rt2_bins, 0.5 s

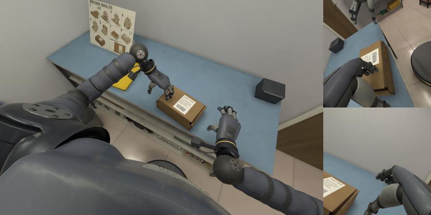R 406 -76 974, 56 22 -80, 83 -12 55, 83, tips 14 -3 124, 20 94 127, 4 97 125, -12 98 122, -28 96 106. L 438 205 933, -8 6 -99, -11 99 7, 85, tips 15 4 125, 21 -94 127, 4 -98 125, -12 -98 122, -27 -96 107. Base. Head 26 60. Camera 110 29 1452, 45 22 -87, 44 -90 0

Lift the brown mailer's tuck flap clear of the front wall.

0 121 177 114 114 80 123 106 128 132 128 128 123 128 128 122 128 128 122 128 128 124 129 151 115 128 66 103 132 60 129 120 128 128 132 128 128 130 128 128 129 128 128 129 128 128 128 128 128 128
